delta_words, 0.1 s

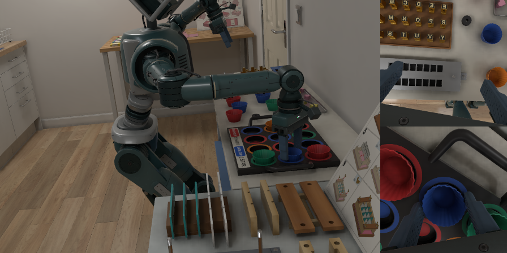R 231 505 1072, 0 100 1, -70 1 -71, 57. L 142 335 1911, 37 93 -6, -15 -1 -99, 110. Base. Camera 1403, -4 35 94, 100 10 0

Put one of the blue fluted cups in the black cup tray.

R left 1 up 14 away 4 cw 1 open 36 L right 0 B500500500
